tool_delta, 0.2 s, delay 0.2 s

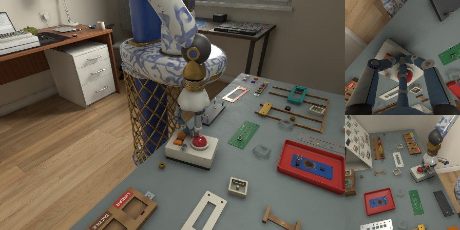R 54 412 529, 0 100 1, 96 1 -28, 12, tips 0 -15 147, 12 7 147, -9 7 146. Base. Camera 480, -1 56 83, 100 2 0

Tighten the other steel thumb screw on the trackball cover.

R501499501500500614489t500514493i483490490m514489490 B500500500
